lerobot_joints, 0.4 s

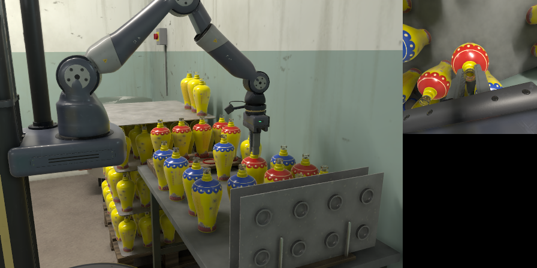R joints 9 59 73 0 48 1, 583 -87 184, 0 0 -100, 17 99 0, 21. Torso joints 472. Base. Camera 25 -1059 504, 35 91 -23, 93 -36 -1
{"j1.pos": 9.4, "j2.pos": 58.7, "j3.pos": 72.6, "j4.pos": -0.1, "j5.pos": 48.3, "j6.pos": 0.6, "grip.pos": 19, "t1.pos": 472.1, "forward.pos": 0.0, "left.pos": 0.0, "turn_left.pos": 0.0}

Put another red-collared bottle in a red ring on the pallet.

{"j1.pos": 4.0, "j2.pos": 47.7, "j3.pos": 83.7, "j4.pos": -0.2, "j5.pos": 48.3, "j6.pos": 0.6, "grip.pos": 0, "t1.pos": 472.3, "forward.pos": 0.0, "left.pos": 0.1, "turn_left.pos": 0.0}
